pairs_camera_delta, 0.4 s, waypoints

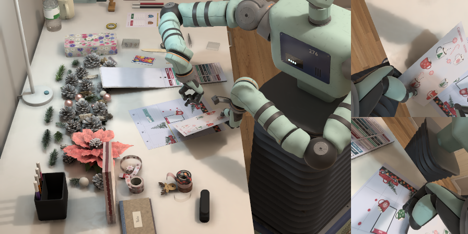R 40 -43 1985, -35 77 53, 93 23 27, 0, tips 18 37 68, 15 38 104, 5 37 63. L 158 -2 1924, -38 -13 92, -31 -92 -25, 0, tips 14 -34 104, 18 -40 105, 4 -41 103. Camera 1300, 0 -77 -64

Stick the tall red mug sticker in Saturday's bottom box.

R: position x=+30 y=-26 z=-4 rotation rx=-8.2 ry=+3.2 rz=-5.5 thumb thumb_x=+0 thumb_y=+0 thumb_z=+0 index index_x=+0 index_y=+2 index_z=+1 middle middle_x=+0 middle_y=+0 middle_z=+0 | L: position x=-31 y=-21 z=+30 rotation rx=+0.1 ry=-2.1 rz=+4.7 thumb thumb_x=+8 thumb_y=-33 thumb_z=-21 index index_x=-4 index_y=+27 index_z=-18 middle middle_x=+1 middle_y=+12 middle_z=-8
